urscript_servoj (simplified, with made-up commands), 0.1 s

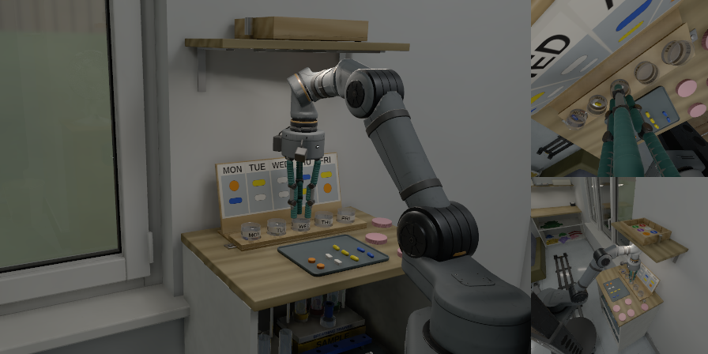R joints 67 -22 33 68 -29 95 -35, 418 -444 860, 0 0 -100, -62 -78 0, 23. Torso joints 565. Base. Camera 183 742 1253, 26 -93 -25, -96 -27 2
servoj([1.1691, -0.3796, 0.5751, 1.1827, -0.4979, 1.6558, -0.6163])
rq_move(208)
set_torso([0.565])
set_base([0.000, 0.000, 0.0000])

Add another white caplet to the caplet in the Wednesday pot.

servoj([1.1717, -0.3841, 0.5676, 1.1959, -0.4948, 1.6484, -0.6113])
set_base([0.000, 0.000, 0.0001])
